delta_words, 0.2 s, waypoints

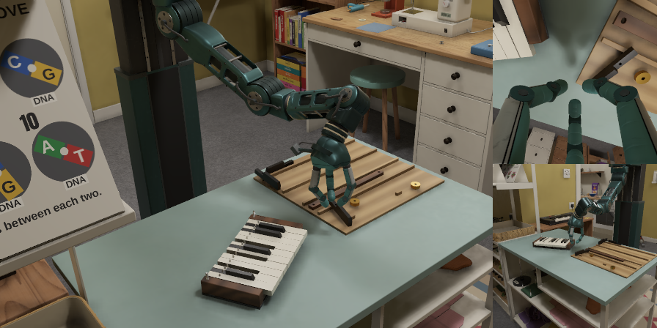R 166 744 1187, 4 99 -13, 88 3 48, 24, tips 0 -20 153, 18 10 153, -18 10 153. Base. Camera 836, -3 47 88, 100 6 0

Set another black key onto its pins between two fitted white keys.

R right 34 down 4 away 24 cw 4 tipright 2 close 1t500500500i500500500m500500500 B500500500
